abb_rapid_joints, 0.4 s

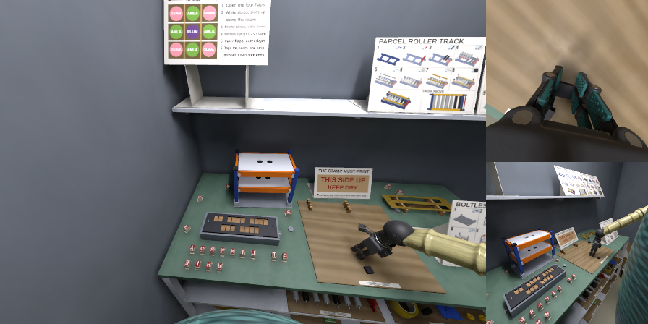R joints 121 82 28 118 75 48 13, 561 -496 35, 19 9 -98, 44 -90 0, 26. Torso joints 790. Base. Camera 138 7 805, 81 8 -58, 10 -100 0
MoveAbsJ [120.8,81.8,27.8,117.6,75.2,48.3,12.6], vmax, fine, tool0;
g_MoveTo 26.1;
Set_torso [790.5];
Set_base [0.0,0.0,0.0];

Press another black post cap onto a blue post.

MoveAbsJ [122.8,83.4,28.2,118.5,75.8,51.0,11.6], vmax, fine, tool0;
g_MoveTo 13.1;
Set_base [-0.1,0.0,0.0];
